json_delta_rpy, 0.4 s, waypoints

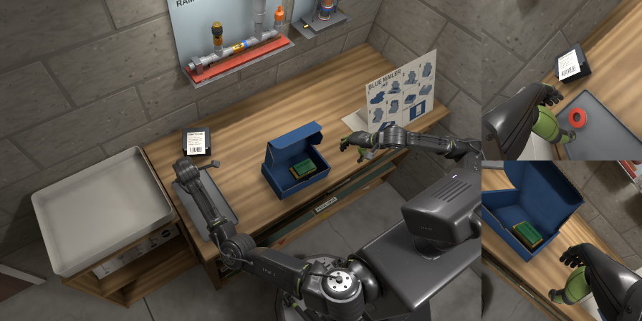R 410 -239 920, -5 -1 -100, 98 17 -6, 62, tips 15 8 124, 21 85 125, 4 85 125, -13 86 122, -27 88 109. L 683 341 875, -1 0 -100, -99 17 1, 70, tips 15 -4 125, 21 -90 125, 4 -89 125, -13 -90 122, -27 -90 109. Base. Camera 74 491 1990, 43 -27 -86, -53 -85 0

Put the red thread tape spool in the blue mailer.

{"right": {"position": {"x": -0.1, "y": 0.1, "z": 0.1}, "thumb": {"thumb_x": 0.0, "thumb_y": 0.5, "thumb_z": 0.1}, "index": {"index_x": 0.0, "index_y": 0.2, "index_z": 0.0}, "middle": {"middle_x": 0.0, "middle_y": 0.2, "middle_z": 0.0}, "ring": {"ring_x": 0.0, "ring_y": -0.5, "ring_z": 0.3}, "little": {"little_x": -0.1, "little_y": -0.1, "little_z": -0.3}}, "left": {"position": {"x": -4.9, "y": 0.5, "z": -60.9}, "thumb": {"thumb_x": 0.1, "thumb_y": -0.6, "thumb_z": 0.0}, "index": {"index_x": 0.0, "index_y": 2.0, "index_z": 0.0}, "middle": {"middle_x": 0.0, "middle_y": 1.4, "middle_z": 0.0}, "ring": {"ring_x": 0.0, "ring_y": 1.4, "ring_z": 0.0}, "little": {"little_x": -0.7, "little_y": -0.3, "little_z": -0.3}}, "base": {"forward": 0.0, "left": -0.1, "turn_left": 0.0}}
